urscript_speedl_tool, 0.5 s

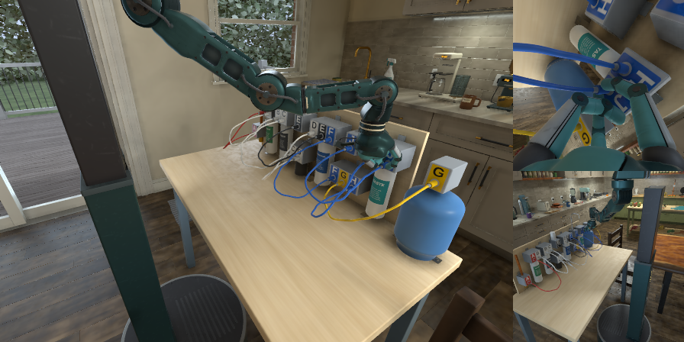R 372 333 667, 55 77 34, 66 -64 40, 21, tips 0 29 107, 12 7 151, -12 7 151. Base. Camera 579, 0 46 89, 100 0 0

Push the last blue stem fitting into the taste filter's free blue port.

speedl(in_tool([0.003, 0.001, 0.003, 0.00, 0.00, 0.00]), a=5)
rq_move(222)
set_thumb([0.000, 0.000, 0.000])
set_index([0.000, 0.000, 0.000])
set_middle([0.000, 0.000, 0.000])
set_base([0.000, 0.000, 0.000])
